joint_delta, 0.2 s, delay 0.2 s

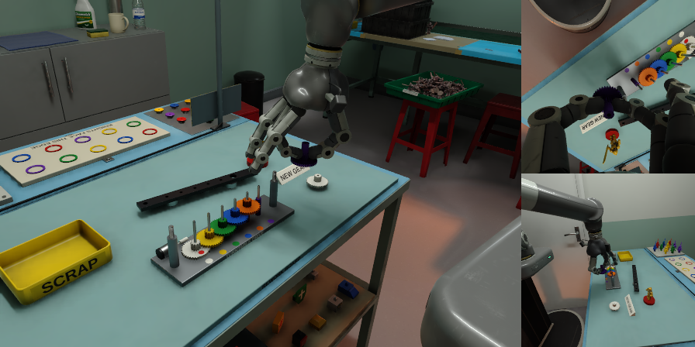R joints 69 58 87 119 -84 80 -41, 521 -27 147, 5 8 -100, 45 89 9, 8, tips 0 -17 157, 30 98 175, 0 14 159, -30 94 176. Torso joints 733. Base. Camera 34 471 493, 68 -55 -49, -62 -79 3

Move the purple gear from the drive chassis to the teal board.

R543546440524463482132492t500508496i500500500m500488494r500500500 B500500500
